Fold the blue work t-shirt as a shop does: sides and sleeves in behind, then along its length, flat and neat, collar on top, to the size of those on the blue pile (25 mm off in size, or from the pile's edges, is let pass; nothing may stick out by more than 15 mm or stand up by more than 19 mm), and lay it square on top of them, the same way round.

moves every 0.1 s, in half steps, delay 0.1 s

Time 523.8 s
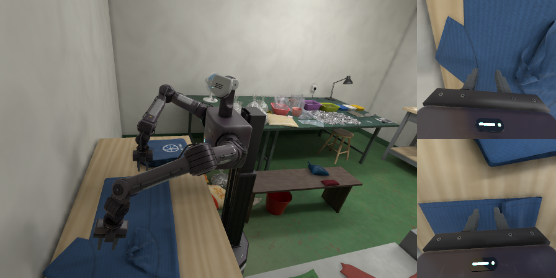C527 R420698510496600499597505526035e447595574 L420697382474596493593527525039e507593393

L501488501
L501498501
hold
R501498501
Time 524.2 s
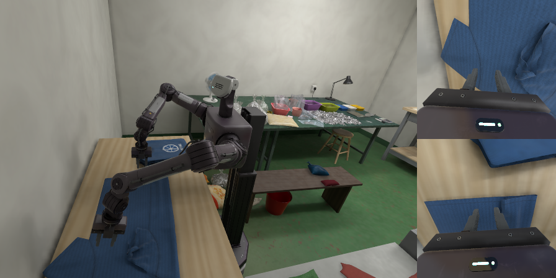C527 R420695510497600499597503526035e447595574 L420694382474596493593527525039e507592394

R503490503e500488494 L503488503e493494501
R503474503e500472494 L503472503e493480501
R501460501e499462496 L501456501e494466503
R501450501e500458497 L501448501e494458503
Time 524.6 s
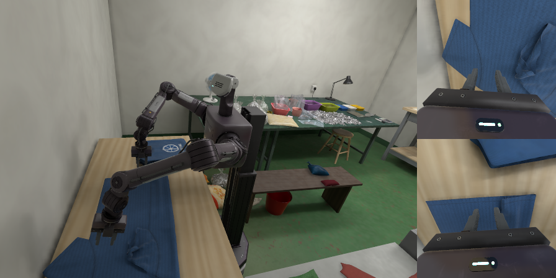C527 R420692510497600499597503526035e448589574 L420690382474596493593527524039e507588393

R501448501e500456497 L501448501e494456503
R503452503e500458497 L503452503e493458504
R503458503e499462496 L503456503e493462504
R501462501e499464496 L501460504e491464503
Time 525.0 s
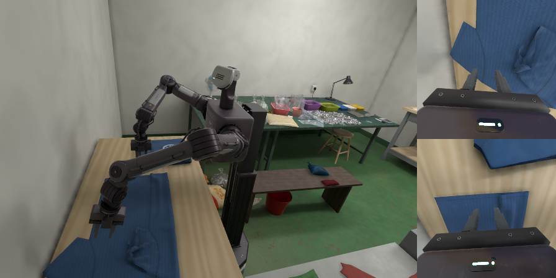C527 R420681510497600499597503526035e448579574 L420679381474596493593527524039e507578393

R501468501e497466494 L503468503e490468501
R503480503e496476493 L501482501e489478503
R503494503 L501494501
hold
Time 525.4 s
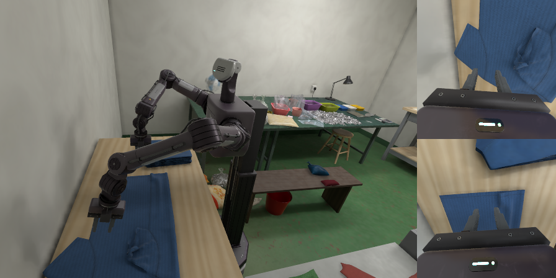C527 R420675510497600499597503526035e448574574 L420674382474596493593527525039e507573393

hold
hold
hold
L504494501
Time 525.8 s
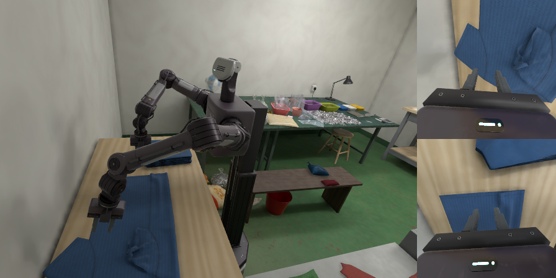C527 R420676510497600499597503526035e448574574 L420674382474596493593527524039e507573393

L507492496500498500500
L513490485499492501500
L522486471497488500500e508490500
L532480461497484500500e511486500
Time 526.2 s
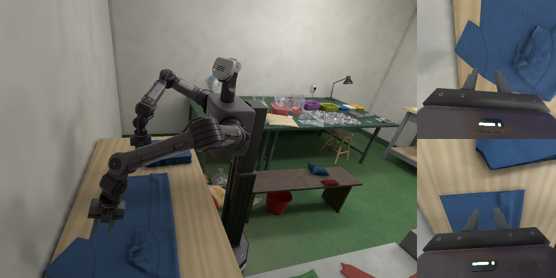C527 R420676510497600499597503526035e448574574 L423673378474596490592528529039e509571393

L539474454496478501500e520484498
L549472444494472500500e527482496
L559470437494468500500e531482495
L568470435496464501500e538482494
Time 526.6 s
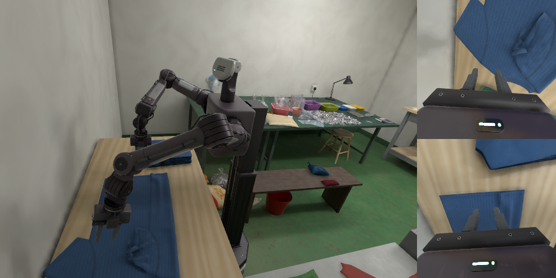C527 R420676510497600499597503526035e448574574 L433667365476596482584529546039e517567391

L579474435496460501500e544482494
L587476438497456503500e548486492
L594482445499454504500e554488493
L600488451500452503500e555492494
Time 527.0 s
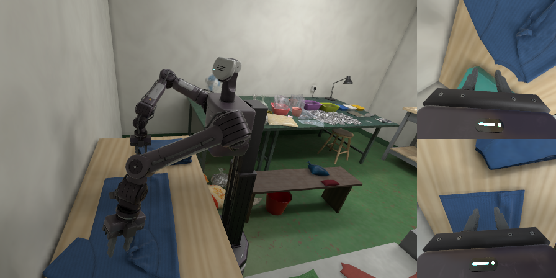C527 R420676510497600499597503526035e448574574 L451663352481595474564532570039e530564389

L603496462503452503500e557498493
L602506474506452503500e558504491
L601516486507452504500e557510493
L596524499508452503500
